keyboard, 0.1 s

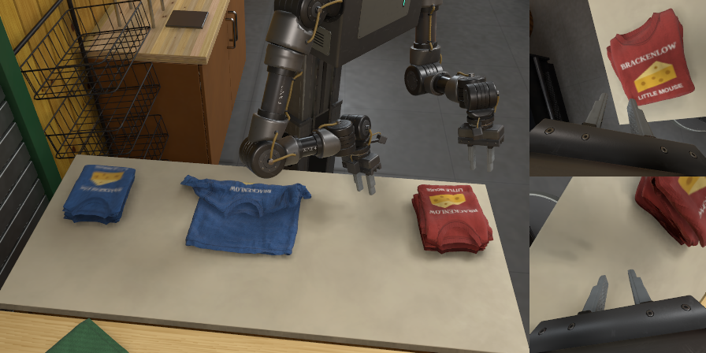R 300 1129 1127, 24 94 -24, 64 -34 -69, 36. L 612 1019 1106, 18 93 -33, -77 34 54, 36. Base. Camera 1205, 0 69 72, 100 0 0

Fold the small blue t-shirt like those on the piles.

B 0 0 -3.7
